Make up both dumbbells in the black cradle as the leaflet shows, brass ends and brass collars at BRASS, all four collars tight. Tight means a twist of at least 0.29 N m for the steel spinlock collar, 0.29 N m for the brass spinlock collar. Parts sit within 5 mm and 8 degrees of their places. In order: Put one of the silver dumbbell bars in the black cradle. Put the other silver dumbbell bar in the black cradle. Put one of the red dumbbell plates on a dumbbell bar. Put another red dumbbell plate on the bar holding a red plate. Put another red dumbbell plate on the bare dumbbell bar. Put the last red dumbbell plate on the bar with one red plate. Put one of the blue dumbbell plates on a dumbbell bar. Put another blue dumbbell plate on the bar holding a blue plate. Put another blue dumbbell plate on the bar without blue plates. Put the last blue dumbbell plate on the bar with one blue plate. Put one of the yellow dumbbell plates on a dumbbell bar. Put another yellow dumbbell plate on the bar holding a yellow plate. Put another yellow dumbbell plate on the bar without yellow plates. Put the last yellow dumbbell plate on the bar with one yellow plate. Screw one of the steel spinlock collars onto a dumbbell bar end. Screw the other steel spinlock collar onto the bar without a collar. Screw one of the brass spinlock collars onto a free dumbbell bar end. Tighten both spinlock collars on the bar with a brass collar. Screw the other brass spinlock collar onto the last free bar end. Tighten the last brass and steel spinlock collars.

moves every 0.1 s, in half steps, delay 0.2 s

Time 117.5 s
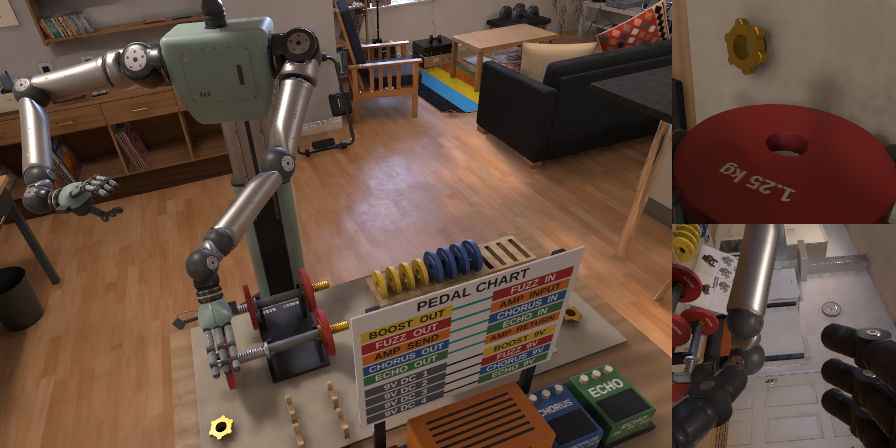C536 R337654506598497480497400500045t500468645i523531646m500531646r477531647e263603590 L416721424518581444475559577115t500569645i523423645m500436648r477417644e446650534

L505488506
L509486508500498497500
L514488512
L513490510
L513492510
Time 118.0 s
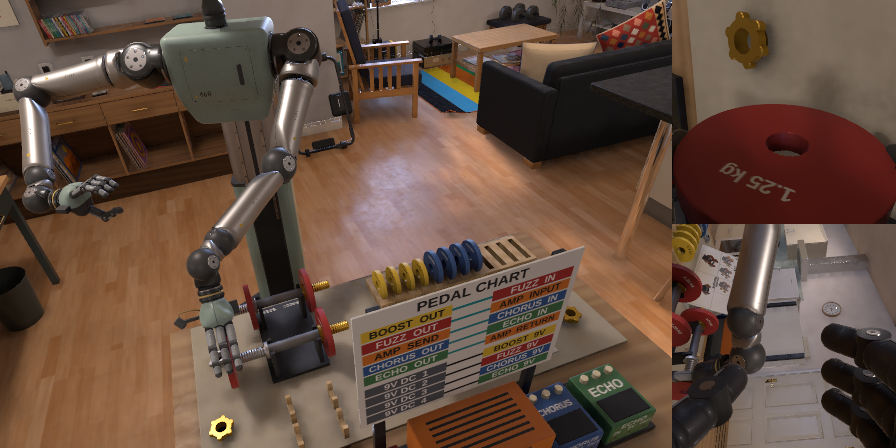C536 R337654506598497480497400500045t500468645i523531646m500531646r477531647e263603590 L417720425520581445475559577115t500569645i523423645m500436648r477417644e447650534

L513490507
L515490509
L517490509
L527488515
L539488518
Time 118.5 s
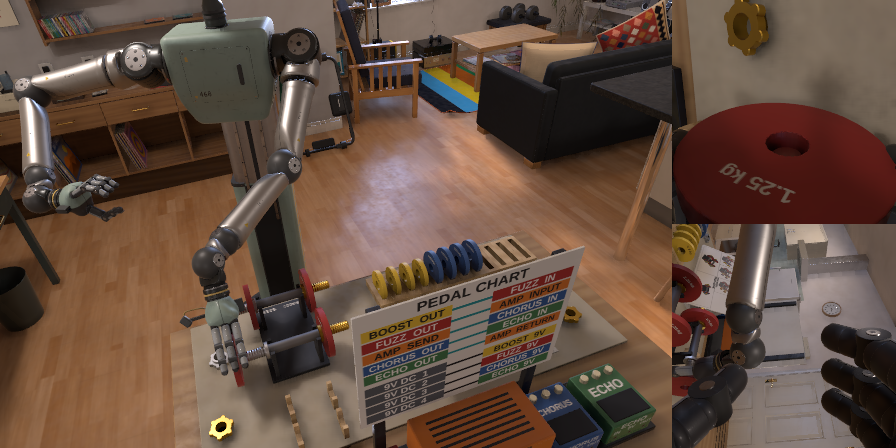C536 R337654506598497480497400500045t500468645i523531646m500531646r477531647e263603590 L420720426520581445475559577115t500569645i523423645m500436648r477417644e450653536

L549488520
L550488519
L548488519
L541486517
L523488513
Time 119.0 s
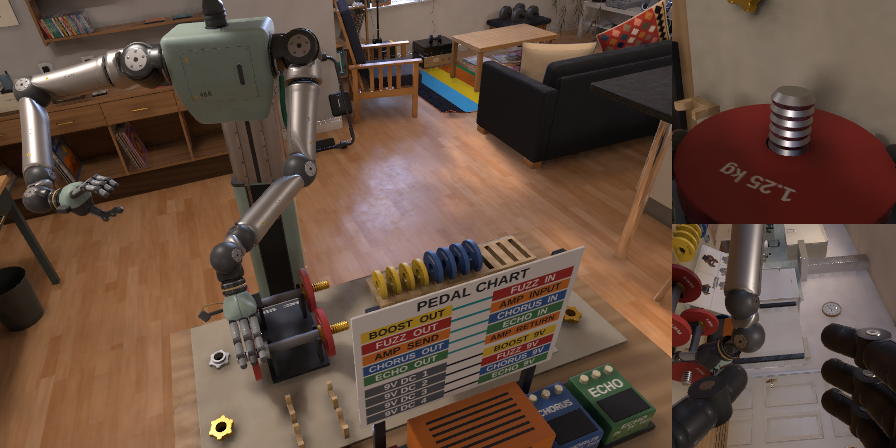C536 R337654506598497480497400500045t500468645i523531646m500531646r477531647e263603590 L431720430520581445475559577115t500569645i523423645m500436648r477417644e460659541

Lt500468504m500540500
hold
hold
hold
hold
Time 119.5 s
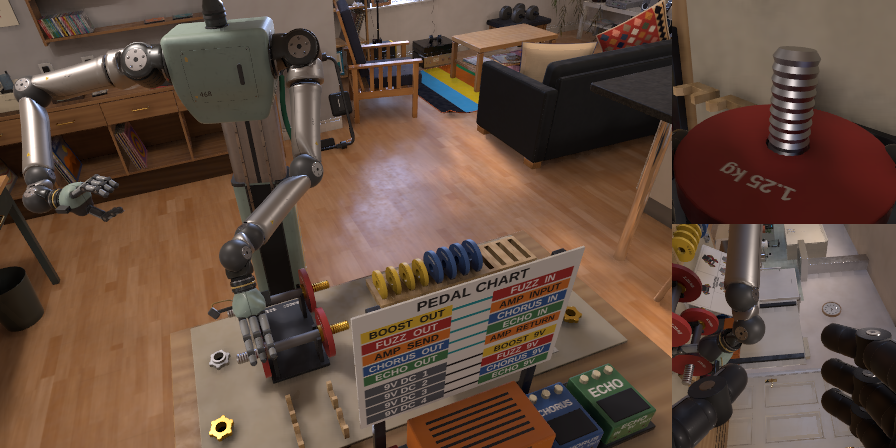C536 R337654506598497480497400500045t500468645i523531646m500531646r477531647e263603590 L435720431520581445475559577115t500569645i523423645m500436648r477417644e464662543

Lt500469504m500538500r500495497
L502496503t500485503m500518502r500497498
Lt500501500m500500501r500501500
Lm500499500r500501500
L502496506
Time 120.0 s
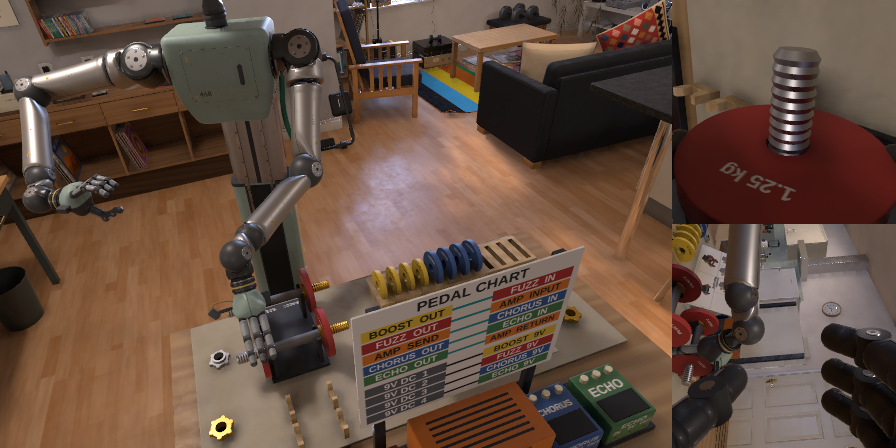C536 R337654506598497480497400500045t500468645i523531646m500531646r477531647e263603590 L435720431520581445475559577117t500570645i523423645m500436648r477416643e464661543

Lt500498501m500499500
Lt500499501i500497499m500497500r500493496
Lt500503501i500492496m500494500
Li500486492m500494499r500488493
Li500483489m500495499r500485490
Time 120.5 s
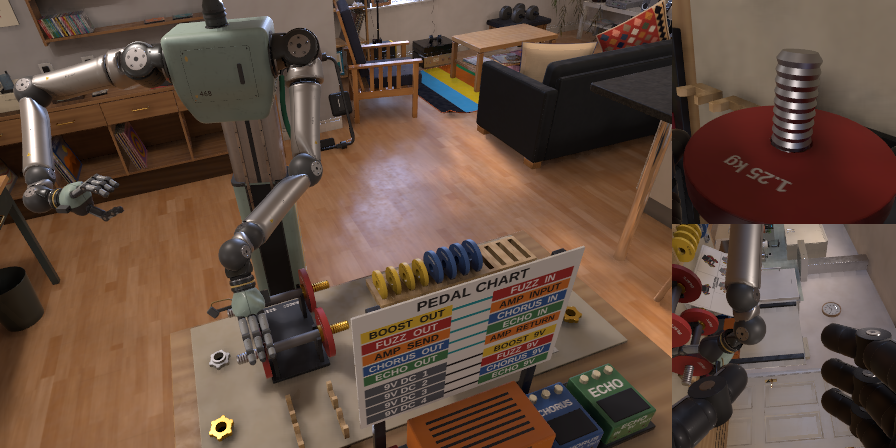C536 R337654507598497480497400500045t500468645i523531646m500531646r477531647e263604590 L435719431520581444475559577123t500574644i523421645m500433648r477420646e464661543

Lt500500501i500487491m500497499r500482487
Lt500499501i500489492r500487490
L502498503i500493494
L499486508t500498501r500496496
L492470519t500498501i500499499r500497497
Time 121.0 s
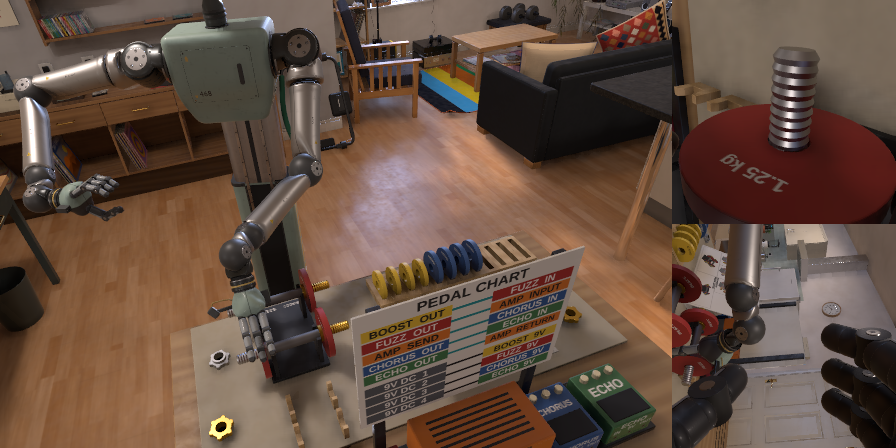C536 R337654507598497480497400501045t500468645i523531646m500531646r477531647e263604590 L435720431520581445475559577126t500578645i523402633m500427647r477403634e464661543

L491448527i500496496
L499430531t500499500i500496496
L512414531
L524406534i500498498
L543416545503498500500
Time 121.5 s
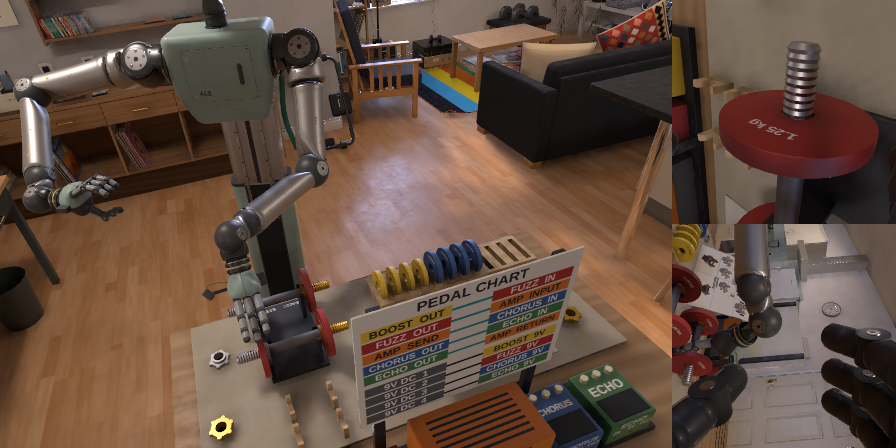C536 R337654507598497480497400501045t500468645i523531646m500531646r477531647e263604590 L434707437520581444475559577126t500575646i523401632m500427647r477398629e468663545

L561436559505498504500i500498498
L578464568507500502500
L588486574507500502500
L590498574507500502500i500495495
L589502572508500501500
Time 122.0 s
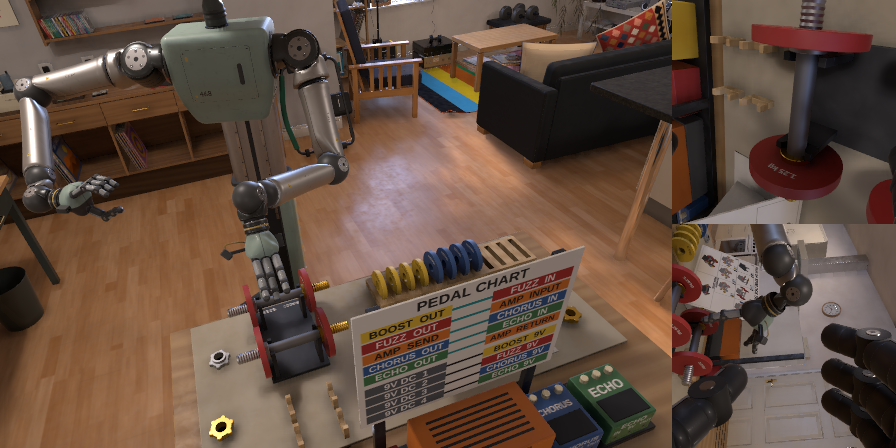C536 R337654507598497480497400501045t500468645i523531646m500531646r477531647e263604590 L448691451519583447474556579126t500575645i523403634m500427647r477398629e483666552

L592502573508500501500
L591504571508500504500
L591508571508500504500
L592514570510500503500
L593520564510500503500
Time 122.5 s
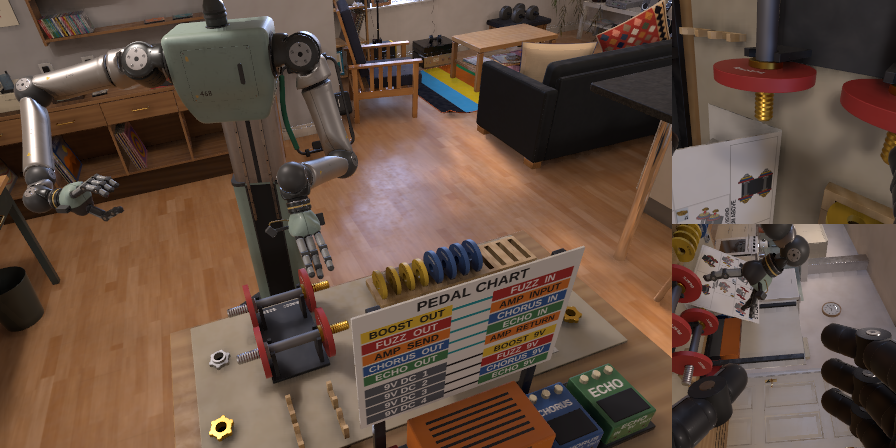C536 R337654507598497480497400501045t500468645i523531646m500531646r477531647e263604589 L469691468516586452473551582126t500575645i523402633m500427647r477398629e490674574

L594528559511500501500
L594534556514498502500
L596540552514498502500
L596542549515500503500
L595540548515500503500
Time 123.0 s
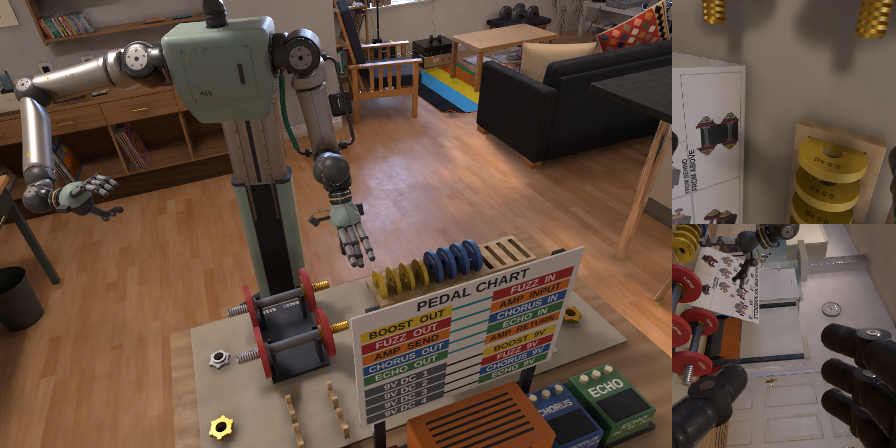C536 R337654507598497480497400501045t500468645i523531646m500531646r477531647e263604589 L496698487512592462472540587126t500575645i523402633m500427647r477398629e478679590

L597534546510498503500
L602528550
L599522549
L602516550498500497500
L602512547496500495500
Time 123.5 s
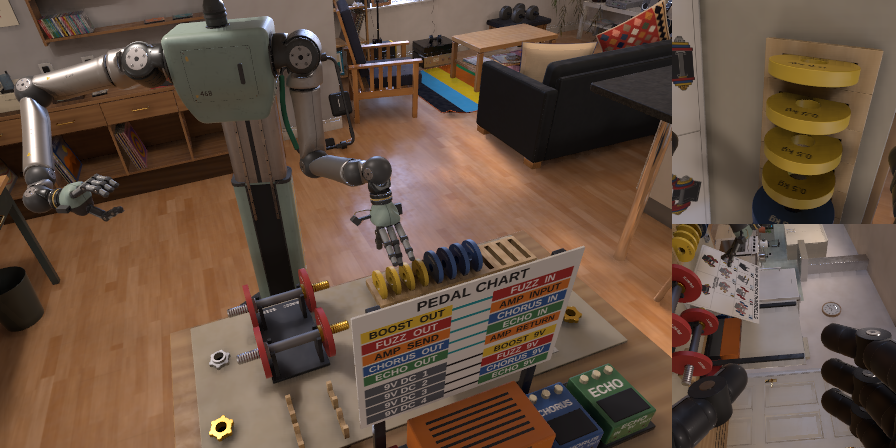C536 R337654506598497480497400501045t500468645i523531646m500531646r477531647e263604589 L519707498509595469470532590126t500575645i523402633m500427647r477398629e467680587

L600510547
L588508541498498497500
L567506531
L540504519499500498500
L517500509
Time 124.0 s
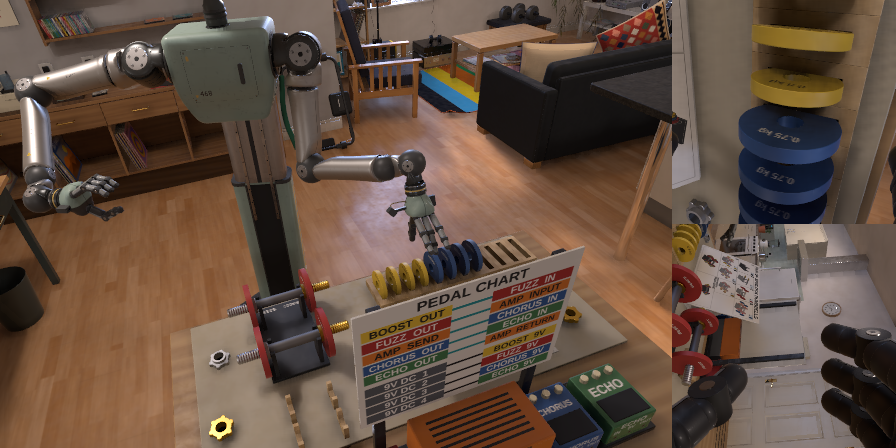C536 R337654507598497480497400500045t500468645i523531646m500531646r477531647e263604589 L546710511511593466471536589126t500575645i523402633m500427647r477398629e465678576

hold
hold
hold
hold
hold
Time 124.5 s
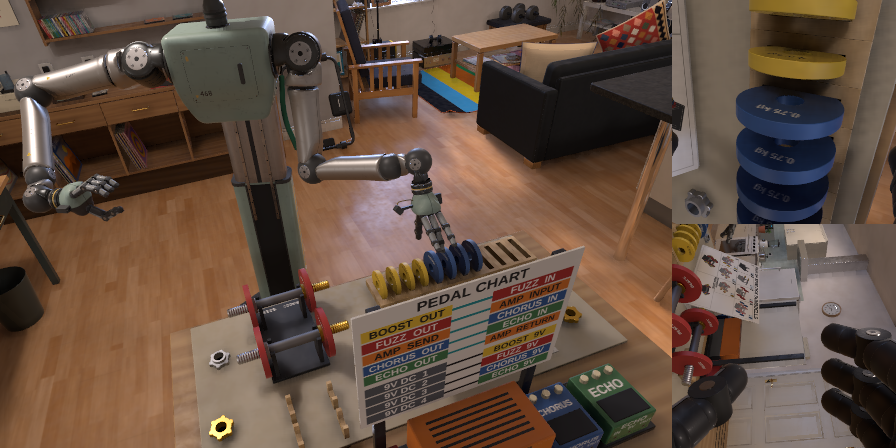C536 R337654507598497480497400501045t500468645i523531646m500531646r477531647e263604589 L550710513511593466471536589126t500575645i523402633m500427647r477398629e466677574

L503502500
hold
L503502500
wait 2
L504522495504500502500t500498500m500501500
L506546488508500504500t500495500m500504500
